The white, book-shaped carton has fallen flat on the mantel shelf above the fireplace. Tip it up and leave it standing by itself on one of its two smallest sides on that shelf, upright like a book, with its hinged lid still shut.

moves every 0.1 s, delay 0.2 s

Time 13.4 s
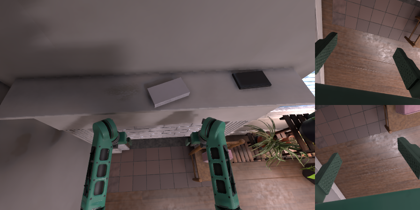C561 R556687291500600500600500505104e562633197 L449687291500600500600500505104e445632196

hold
L502495497501502500500
L506487493503504499500
L511478489506507498500
L515470487508510498500
L517461486509513499500
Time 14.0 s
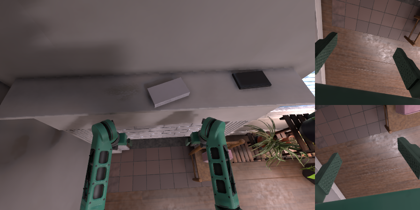C561 R556687291500600500600500505104e562633197 L452682288501600504600499499104e445633192

L519455487510514499500
L520452489509515498500
L520449492509516498500
L519449496509516499500
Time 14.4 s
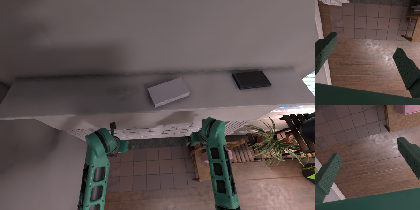C561 R556687291500600500600500505104e562633197 L459665283506598518598498479104e444632182

L519449499509516499500
L520448502509516499500
L520447505509516500500
L519448509508517500500
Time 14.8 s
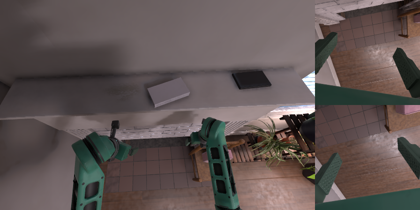C561 R556687291500600500600500505104e562633197 L467643282512595529590501457104e445630183

L519449513507517500500
L519450518506517500500
L520452522506518500500
L520455527506518499500
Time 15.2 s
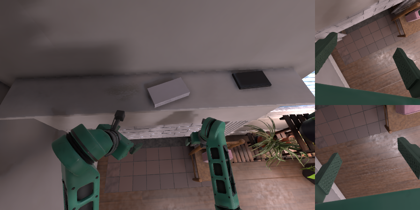C561 R556687291500600500600500505104e562633197 L475622287520592535577507437104e447625194

Re500501500 L520459531505518499500e507472539
Re500502500 L520463535504518498500e507468540
L520469539502517498500
L519476541502516497500
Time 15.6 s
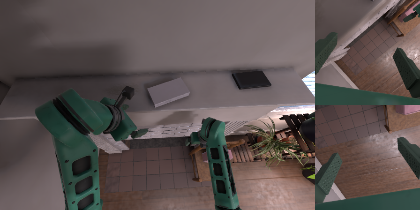C561 R556687291500600500600500505104e562633197 L484604299530589534558511420104e451614211

L517483539501514497500
L513491532500511497500
L510496525500508498500
L506500517500504498500
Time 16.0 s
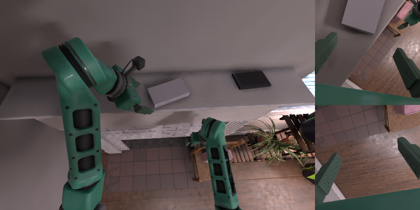C561 R556688291500600500600500505104e562633197 L491597314540588527541510409104e453604227

L503501508500502499500
hold
hold
L501501500500499500495
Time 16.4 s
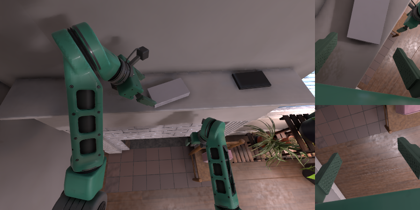C561 R556688291500600500600500505104e562633197 L493597319542587525537509407104e453602231

L505507503499499500500
L509514507498500500500
L513521513496501499500
L516525516495500499500
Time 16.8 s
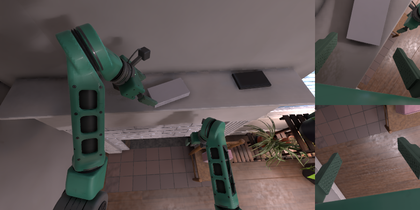C561 R556688291500600500600500505104e562633197 L495599320542587524537508408101e454602232

L519528515495500499500
L521528511496500499500
L518524508
L515519506
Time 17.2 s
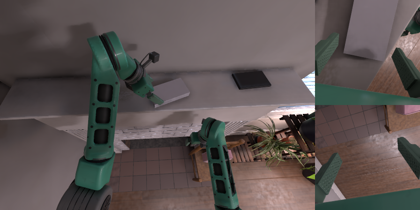C561 R556688291500600500600500505104e562633197 L502610326543588518537500407099e457603235

L511513504500500500500
L507507503500500500483
L503503501
L501503500
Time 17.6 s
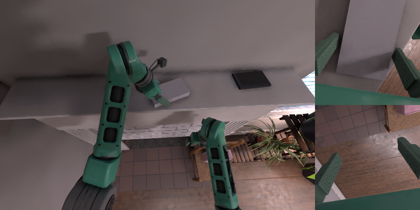C561 R556688291500600500600500505104e562633197 L507616328543588517537500407099e458604236

hold
hold
hold
L500499500500500500496
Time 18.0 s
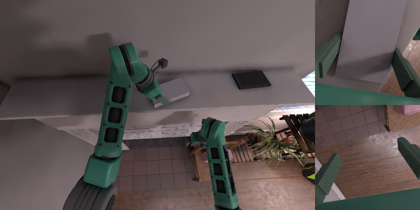C561 R556688291500600500600500505104e562633197 L507617328543588517537500407085e459604236

hold
hold
hold
L499498501499501502500
L499494502498502505500
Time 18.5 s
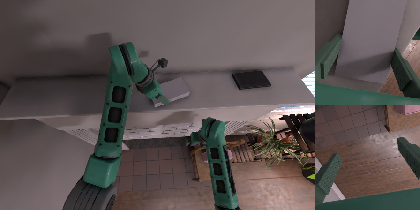C561 R556688291500600500600500505104e562633197 L507617328543588517537500407084e459604236

L499489504497504509500
L498486505496506511500
L497483506496508514500
L497482507496509515500
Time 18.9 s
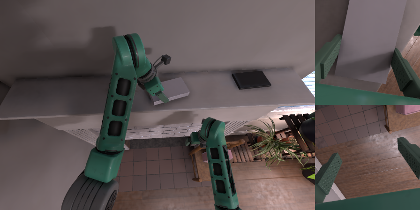C561 R556688291500600500600500505104e562633197 L507613329534593511532500405084e462596241

L498482507496509516500
L497483507496509516500
L498484506497510516500
L498485506498511516500
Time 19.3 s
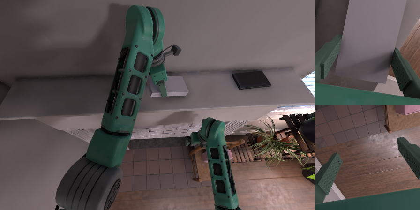C561 R556688291500600500600500505104e562633197 L506607332516599503521500402084e466583246

L499486505499511516500
L499486506499511516500
L499487505500511516500
Re500501500 L499487505501511516500e517474503
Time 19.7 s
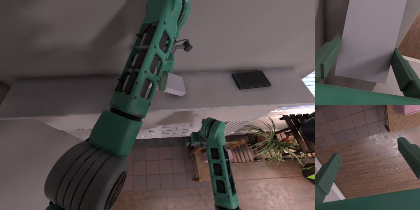C561 R556688291500600500600500505104e562633197 L505601334494600499506500400085e473565250

Re500502500 L500489504501511516500e517483501
L500490504502511515500e516488500
Re500499500 L500489505503511515500e515492498
L501490504503511515500e515498497
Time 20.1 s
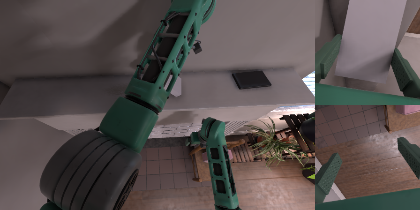C561 R556687291500600500600500505104e562633197 L505595336469595504487500401084e481552251

L501492503503511516500e515505496
L501493503504511516500e514509493
L500495502505510516500e512512491
Re500498500 L500495502505510515500e510516489
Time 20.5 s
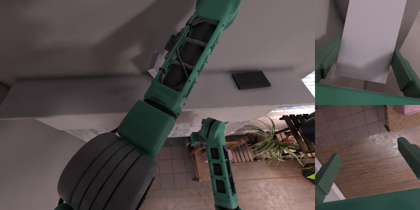C561 R554690292500600500600500506104e560635198 L503593338450585514473500404084e485555250

L501496501505510515500e508520488
L501497501506510515500e507522486
Re500500500 L501501500507510515500
L501500500508510515500
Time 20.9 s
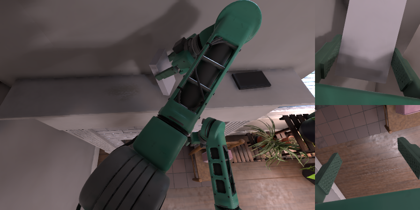C561 R554690292500600500600500506104e560636198 L503592339436571529459500409085e489562245

L501501499508508514500
L501504498507507512500
L501503499506505510500
L500503500505504508500
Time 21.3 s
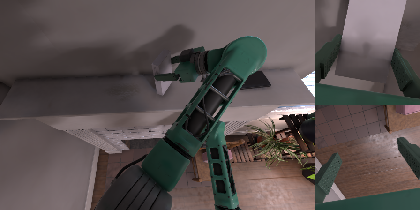C561 R554689292500600500600500506104e560635198 L503592339429556542449500414085e490571240

hold
hold
hold
L500501500
